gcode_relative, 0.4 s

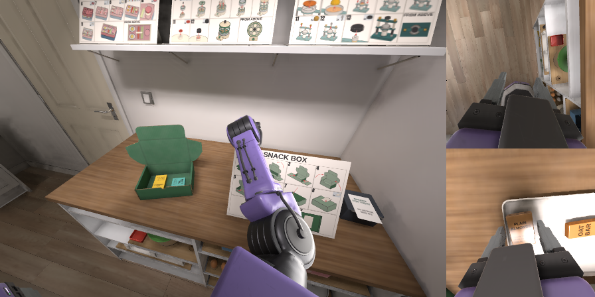R 347 -783 32, 6 -14 -99, -90 -44 1, 68. L 485 111 166, 34 0 -94, -1 -100 0, 60. Base. Head -59 36. Camera 96 -76 618, 42 -69 -59, -86 -52 0

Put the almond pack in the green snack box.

T1 G91 G1 X-0.4 Y-0.1 Z0.0 A0.0 B0.0 C0.0 S46.2
